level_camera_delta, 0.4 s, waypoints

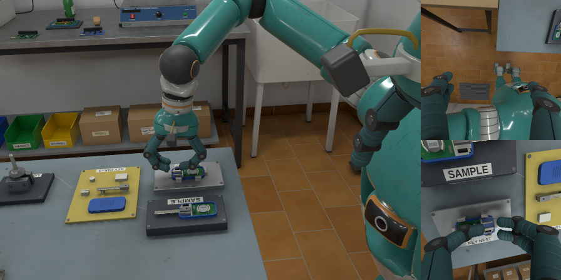R -85 470 645, -10 99 0, -99 -10 0, 18, tips 0 -18 130, 12 17 130, -12 17 131. L 147 196 217, 0 100 0, -9 0 100, 126, tips 0 75 145, 12 -74 147, -12 -74 147. Base. Camera 507, -1 53 85, 100 2 0

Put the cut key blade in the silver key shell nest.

R451501483497580490501t500500500i500499500m500499500 L500500500 B500500500
